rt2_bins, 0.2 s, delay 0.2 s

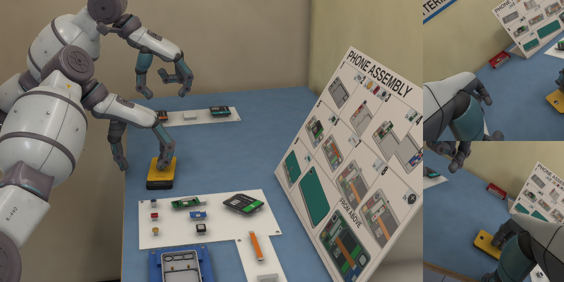R 569 180 29, 5 1 -100, 99 -10 5, 62, tips 22 17 153, 30 99 154, 6 99 154. L 630 370 117, 3 0 -100, -99 11 -3, 38, tips 22 -18 144, 23 -98 145, 9 -54 93. Base. Camera 635 -887 527, 8 91 -40, 99 -10 -4

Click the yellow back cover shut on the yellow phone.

0 135 119 136 128 128 128 107 128 128 128 128 128 128 128 129 128 128 128 128 128 128 128 173 128 128 128 128 128 128 128 128 128 128 128 128
